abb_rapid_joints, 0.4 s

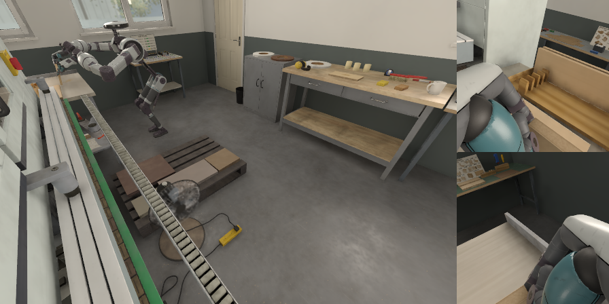R joints 109 71 -70 118 48 -67 114, 795 -337 1039, 47 46 -75, 68 -73 -3, 0, tips 30 54 100, 26 61 154, 9 55 93. L joints 102 42 -65 124 22 -101 130, 783 109 1036, 61 -34 -72, -57 -81 -10, 0, tips 30 -55 100, 21 -89 159, 9 -55 93. Torso joints 354. Base. Camera 735 2661 1518, -49 -62 -61, -78 63 -2
T_ROB_R: MoveAbsJ [109.4,71.1,-69.6,118.0,47.8,-66.9,114.0], vmax, fine, tool0;
T_ROB_R: g_MoveTo 0.0;
T_ROB_R: Set_thumb [29.6,54.4,99.8];
T_ROB_R: Set_index [25.6,60.8,154.0];
T_ROB_R: Set_middle [8.8,54.9,93.4];
T_ROB_L: MoveAbsJ [102.1,41.9,-64.7,124.1,22.4,-101.0,129.5], vmax, fine, tool0;
T_ROB_L: g_MoveTo 0.0;
T_ROB_L: Set_thumb [29.8,-55.0,99.5];
T_ROB_L: Set_index [21.4,-88.8,158.7];
T_ROB_L: Set_middle [8.9,-54.6,93.4];
Set_torso [353.9];
Set_base [0.0,0.0,0.0];

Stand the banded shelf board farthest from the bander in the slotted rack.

T_ROB_R: MoveAbsJ [111.8,57.8,-71.8,113.7,43.0,-72.6,118.7], vmax, fine, tool0;
T_ROB_R: Set_thumb [29.7,53.8,100.4];
T_ROB_R: Set_index [32.7,27.0,134.7];
T_ROB_R: Set_middle [8.2,55.5,93.9];
T_ROB_L: MoveAbsJ [101.1,49.9,-62.1,119.2,25.8,-87.1,123.9], vmax, fine, tool0;
T_ROB_L: Set_thumb [30.1,-54.3,99.7];
T_ROB_L: Set_index [27.9,-48.7,148.5];
Set_base [0.1,0.0,0.0];
